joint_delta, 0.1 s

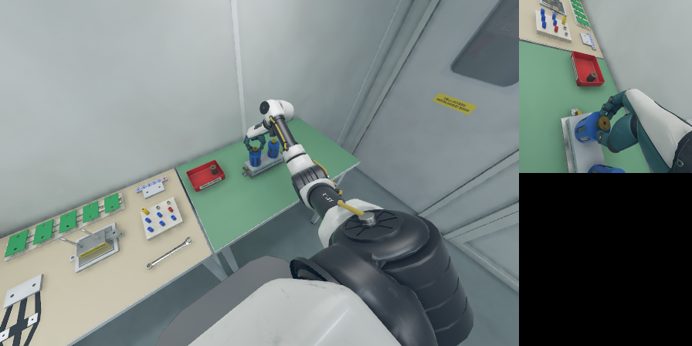R joints 39 28 71 52 -88 -49, 569 -373 149, 0 0 -100, 71 71 0, 25, tips 13 27 124, 25 67 125, 6 68 125, -10 43 56, -22 42 51. Torso joints 453. Base. Head -34 50. Camera 56 -48 701, 53 -36 -77, -56 -83 0

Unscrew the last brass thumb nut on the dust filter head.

R422484619373576763504t501498500i500502500m500502500r500500500l501499500 B500500500
